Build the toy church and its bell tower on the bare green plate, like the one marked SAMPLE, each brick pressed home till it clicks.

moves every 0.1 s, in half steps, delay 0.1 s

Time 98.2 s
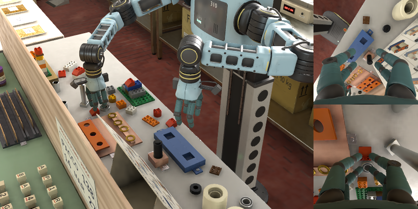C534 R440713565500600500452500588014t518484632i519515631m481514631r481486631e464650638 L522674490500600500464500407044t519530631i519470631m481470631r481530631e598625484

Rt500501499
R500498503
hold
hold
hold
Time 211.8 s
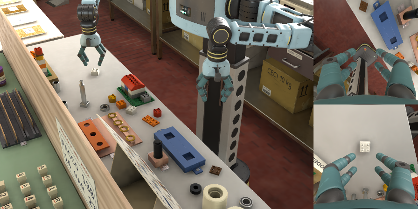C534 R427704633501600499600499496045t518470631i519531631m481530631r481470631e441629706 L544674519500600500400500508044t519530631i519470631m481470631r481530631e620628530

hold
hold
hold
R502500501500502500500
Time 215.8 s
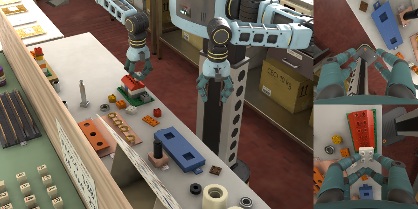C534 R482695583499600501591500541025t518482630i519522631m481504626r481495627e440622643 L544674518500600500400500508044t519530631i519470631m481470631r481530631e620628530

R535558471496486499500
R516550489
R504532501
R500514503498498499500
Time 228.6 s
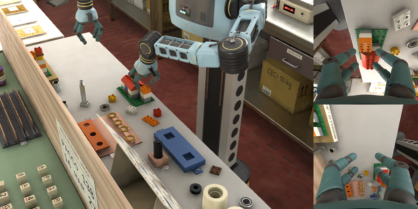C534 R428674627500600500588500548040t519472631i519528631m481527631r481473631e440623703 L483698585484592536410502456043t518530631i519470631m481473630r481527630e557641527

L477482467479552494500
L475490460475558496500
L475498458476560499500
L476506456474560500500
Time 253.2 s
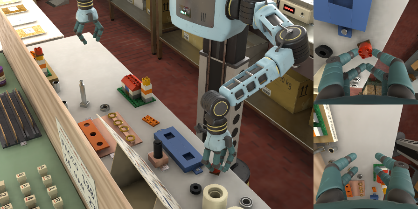C534 R428674628500600500588500548040t519472631i519528631m481527631r481473631e440623703 L547715478513598486574500568024t518519630i519479631m481495625r481505625e601633523

L500468503
L500442503498502499500
L499414507500508500500
L493394512500512500500
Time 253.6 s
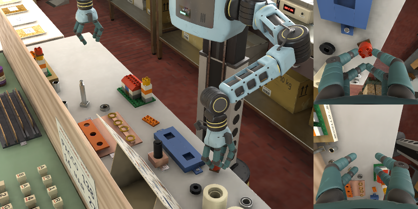C534 R428674627500600500588500548040t519472631i519528631m481527631r481473631e440623703 L547710478513598485574500567024t519519630i519479631m481495625r481505625e603631523

L482390529500516500500
L469398549500516500500
L455422574501516498500
L447446591501516498500
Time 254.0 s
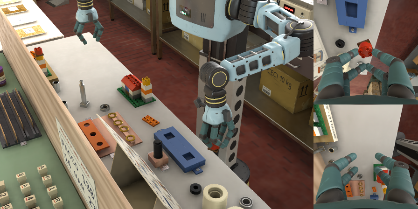C534 R428674627500600500588500548040t519472631i519528631m481527631r481473631e440623703 L544691483511598484580501561024t519519630i519479631m481495625r481505625e607627524

L440470603501516498500e471480492
L438486609500516500500e462482490
L437496610500516500500e453488489
L437500610501516498500
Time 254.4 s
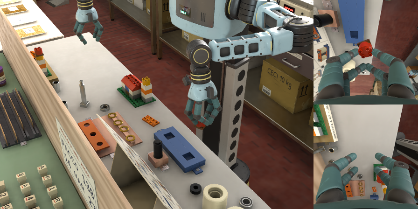C534 R428673627500600500588500548040t519472631i519528631m481527631r481473631e440623703 L534683500510598482585501552024t519519630i519479631m481495625r481505625e603624523

L437502610503516500500
L436502612503516500500
L436502612502516501500
L437500610502516501500
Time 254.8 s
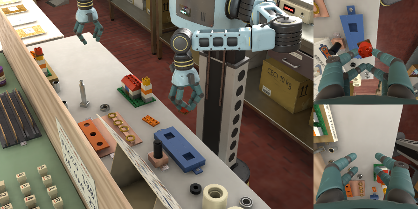C534 R428674627500600500588500548040t519472631i519528631m481527631r481473631e440623703 L520684522509598481591500542024t519519630i519479631m481495625r481505625e589622521

L437500610502516501500e408490504
L438500612502516501500e403490511
L437500610502516501500e396488520
L437500610502516501500e396494526
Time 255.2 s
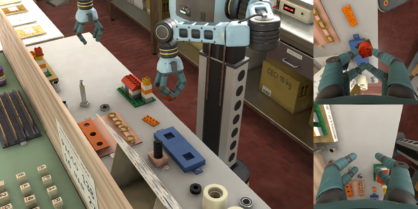C534 R428674627500600500588500548040t519472631i519528631m481527631r481473631e440623703 L508683542507598480594500533024t519519630i519479631m481495625r481505625e571620522

L437500610502518501500
L438500609502518501500
L443502603502516501500
L449504595502514501500
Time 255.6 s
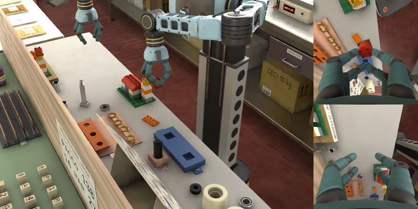C534 R428674627500600500588500548040t519472631i519528631m481527631r481473631e440623703 L497683559505598479597500524024t519519630i519479631m481495625r481505625e557620527

L459504575502510501500
L471506553502506501500
L485504529502504501500
hold
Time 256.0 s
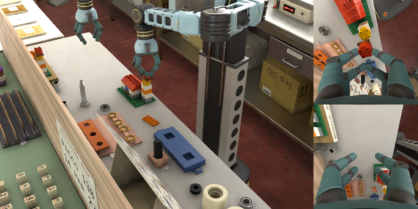C534 R428674628500600500588500548040t519472631i519528631m481527631r481473631e440623703 L489684573504598479599499517024t519519630i519479631m481495625r481505625e544621535

hold
hold
hold
hold
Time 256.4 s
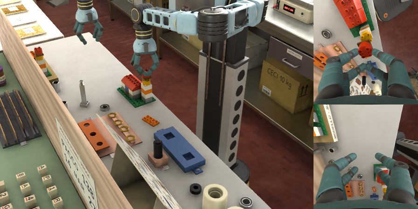C534 R428674628500600500588500548040t519472631i519528631m481527631r481473631e440623703 L488685575503598480599500516024t519519630i519479631m481495625r481505625e543621535

hold
L506500499
hold
hold
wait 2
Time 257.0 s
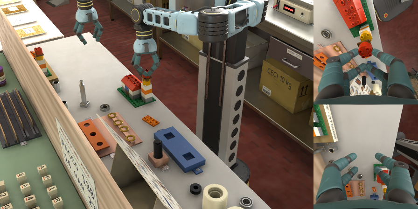C534 R428674627500600500588500548040t519472631i519528631m481527631r481473631e440623703 L488685575503598480599500516024t519519630i519479631m481495625r481505625e543621535

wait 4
L504504508500498503500
L503510515502496504500
L504512518
L503512512
L502508507
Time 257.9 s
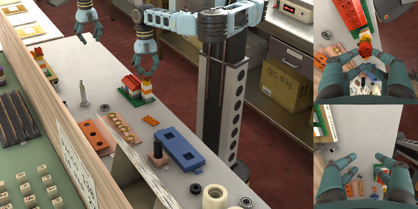C534 R428674627500600500588500548040t519472631i519528631m481527631r481473631e440623703 L488686577502598480598501518024t519519630i519479631m481495625r481505625e542622536

L502506504
L503506502
L504506501
L503508500
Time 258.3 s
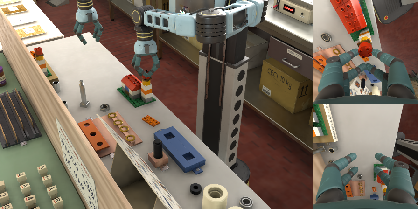C534 R428674627500600500588500548040t519472631i519528631m481527631r481473631e440623703 L488688578502598480598501518024t519519630i519479631m481495625r481505625e541623536

L503512500
L503518500
L503522500
L503518500500500500500
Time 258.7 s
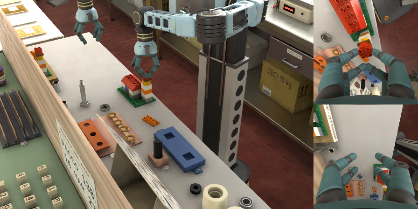C534 R428674628500600500588500548040t519472631i519528631m481527631r481473631e440622703 L488689578502598481598502518024t519519630i519479631m481495625r481505625e541623536

L503518500
hold
hold
L504510498t500485495i500524491m500512493r500488493
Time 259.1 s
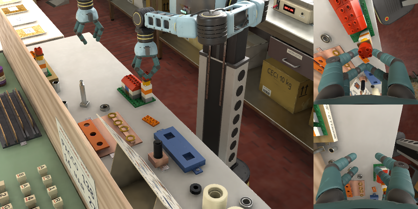C534 R428674628500600500588500548040t519472631i519528631m481527631r481473631e440623703 L488689578501598482598502518024t518519630i519478631m481495625r481505625e542624536

L504504498t500499500i500499500m500499500r500499500
L504502498t500502500i500498500m500498500r500502500
L502498497t500504500i500497500m500496500r500504500
L503494500t500507500i500494500m500488502r500513502
L503490500t500508501i500494500m500485504r500515504
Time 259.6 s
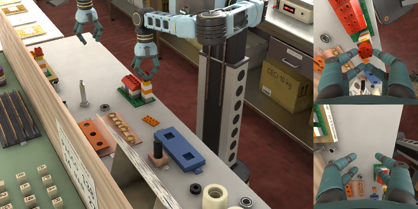C534 R428674627500600500588500548040t519472631i519528631m481527631r481473631e440623703 L488689578502598481598502518031t518523630i519475631m481491626r481509626e542623536

L506478499t500504501i500498500m500485504r500515504
L503466492m500489503r500510503
L504460472r500507502
L503464451m500496501
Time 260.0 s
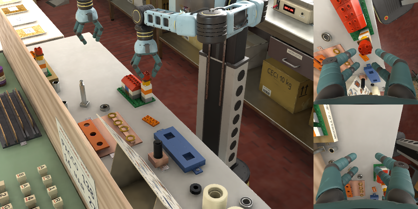C534 R428674628500600500588500548040t519472631i519528631m481527631r481473631e440623703 L488685577502598481598502518040t518528631i519472631m481476630r481524630e543621535

L504476442
L505488448
L503496467r500501500
Lm500499500
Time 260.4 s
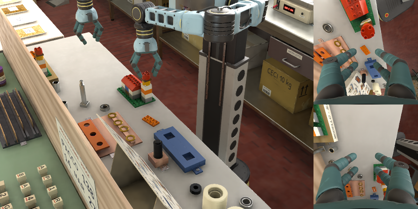C534 R428674627500600500588500548040t519472631i519528631m481527631r481473631e440623703 L488681568502598481598502518040t518528631i519472631m481473631r481527631e548620532

hold
hold
hold
hold
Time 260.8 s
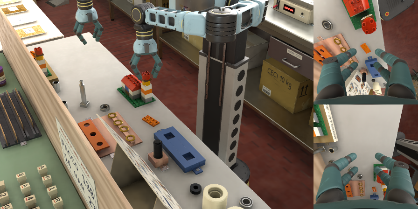C534 R428674628500600500588500548040t519472631i519528631m481527631r481473631e440623703 L488681566502598481598502518040t518528631i519472631m481472631r481528631e548620532

Lt500505502i500495502m500494502r500506502
Lt500518503i500482503m500482503r500518503
Lt500529502i500470502m500470502r500530502
Lt500529499i500468499m500468499r500532499
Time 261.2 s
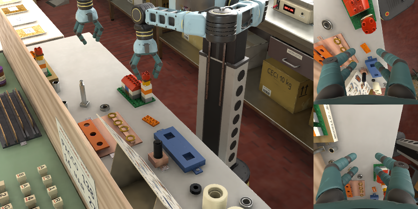C534 R428674627500600500588500548040t519472631i519528631m481527631r481473631e440623703 L488681566502598481598502518061t518540634i519462633m481462634r481538634e548620532

Lt500521497i500477497m500477497r500523497
hold
hold
hold
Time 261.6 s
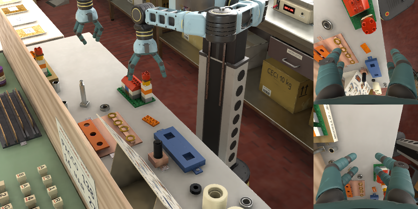C534 R428674627500600500588500548040t519472631i519528631m481527631r481473631e440623703 L488681566502598481598502518112t518565632i519436632m481436632r481564632e548620532

L504504495500498500500t500494500i500505500m500505500r500495500
L503510492502494501500t500488500i500512500m500511500r500489500
L504516488504490501500t500489500m500511500r500489500
L507522485504488501500t500490499i500510499m500510499r500490499
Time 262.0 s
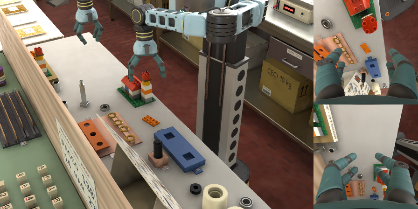C534 R428674628500600500588500548040t519472631i519528631m481527631r481473631e440623703 L488683565502598482598502521095t518555632i519444632m481443632r481556632e549621531

L508528481504486501500t500489499i500510499m500510499r500490499
L507532478504484501500t500489495i500511497m500511498r500490498
L505534474506480502500t500487488i500512491m500512492r500489492
L507538472508478503500t500483483i500515485m500515486r500486486
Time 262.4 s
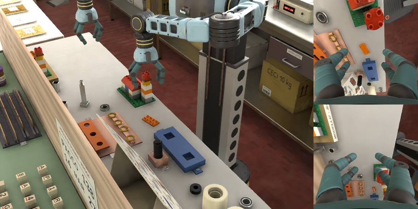C534 R428674627500600500588500548040t519472631i519528631m481527631r481473631e440623703 L489688562503599485596501529072t518543628i519455630m481454630r481546630e551623530

L507540472508478503500t500486485i500516483m500516483r500484483
L508542471508478503500t500495494m500512486r500487486
L507542472506478502500t500498497i500505494m500504494r500495494
L507542472506478502500t501500500i500500499
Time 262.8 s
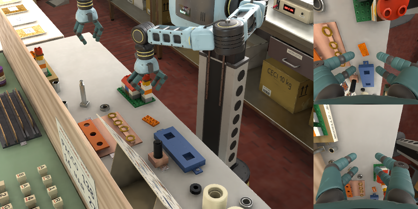C534 R428674627500600500588500548040t519472631i519528631m481527631r481473631e440623703 L490695557504599490591501542041t518529613i519472613m481472613r481529613e554627528

L507540475508478503500t500496498i500505499m500504500r500496500
L507542475506478505500t500499499i500501499m500502498r500498498
L507540475506480505500t499496498i500506497m500506497r500494497
L506538479505482504500t500501500i500499500m500500499r500500499
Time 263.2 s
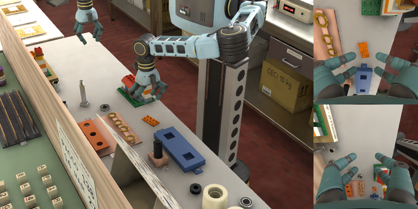C534 R428674627500600500588500548040t519472631i519528631m481527631r481473631e440623703 L490703552503600495584500555036t519526611i519474612m481474612r481526612e557632526

L506536482505482504500i500499500
L505534486505484504500
L506528489505486504500
L505524491503488502500i500499500m500499500r500501500
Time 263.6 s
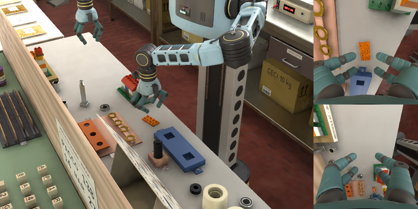C534 R428674627500600500588500548040t519472631i519528631m481527631r481473631e440623703 L491710549501600499576500564037t519527611i519474611m481474612r481526612e560636525

L505518494500490503500
L502516497500494503500
L503512500
L503510500502498501500
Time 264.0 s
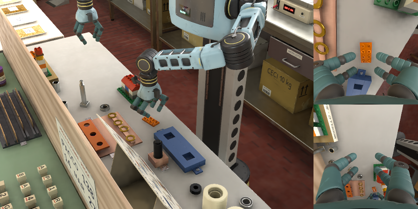C534 R428674627500600500588500548040t519472631i519528631m481527631r481473631e440623703 L491714548500600499573500568038t519527611i519473611m481473612r481527612e561638525

hold
L503502500
hold
hold
L504514501
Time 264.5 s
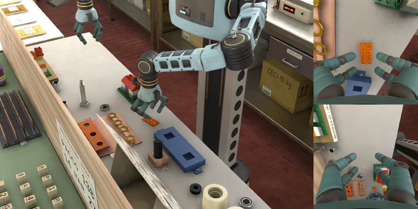C534 R428674627500600500588500548040t519472631i519528631m481527631r481473631e440623703 L491715548500600500573500568038t519527611i519473611m481473612r481527612e561638525

L503528502500498500500
L503536502
L503536500
L503530500
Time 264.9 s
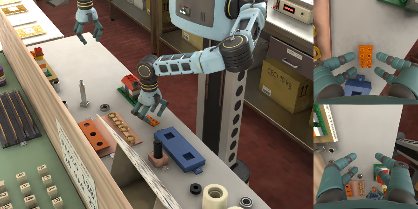C534 R428674627500600500588500548040t519472631i519528631m481527631r481473631e440623703 L491720548500600500572500569038t519527611i519473611m481473612r481527612e561640526

L503522500t500497498i500503498m500503498r500497498
L503512500t500491498i500509498m500509498r500491498
L503506500t500490498i500510498m500509498r500491498
L502502501t500494499i500506499m500508499r500492499
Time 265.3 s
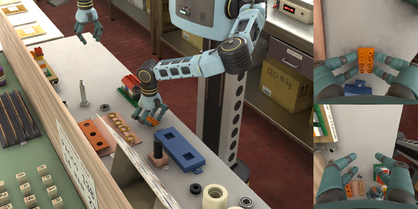C534 R428674627500600500588500548040t519472631i519528631m481527631r481473631e440623703 L491723548500600500572500569027t519521610i519478610m481478610r481522610e560642526

Lt500499499i500501499m500501499r500499499
Lt500497498i500505497m500504497r500495497
Lt500496498i500506497m500505497r500494497
Li500506497m500506497r500494497
L503500500
L503498500t500496498i500507497m500506497r500494497
L503492500i500507496m500507496r500493496
L503474500t500495497i500508496m500508496
